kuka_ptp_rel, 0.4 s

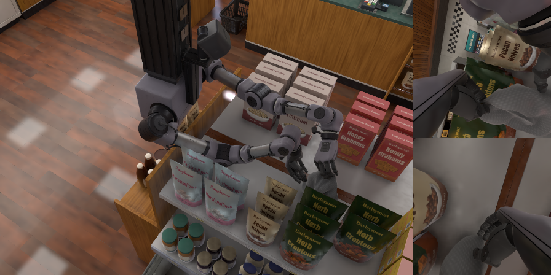R joints 49 -20 82 155 109 31, 657 -68 1406, 78 -38 -51, -39 34 -85, 26, tips 15 27 124, 22 68 125, 5 67 125, -13 67 122, -32 68 110. L joints 86 -18 29 44 -78 -92, 737 -95 1538, 52 -30 -80, 28 94 -18, 1, tips 15 -38 125, 21 -54 127, 5 -54 127, -11 -47 121, -28 -49 110. Torso joints 787. Base. Camera 633 -967 2736, -26 55 -79, 90 43 0

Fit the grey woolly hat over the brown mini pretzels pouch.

R: PTP_REL {A1 -0.63, A2 -0.53, A3 0.95, A4 0.61, A5 -0.19, A6 4.57}
R: GRIP(25.8)
L: GRIP(0.0)
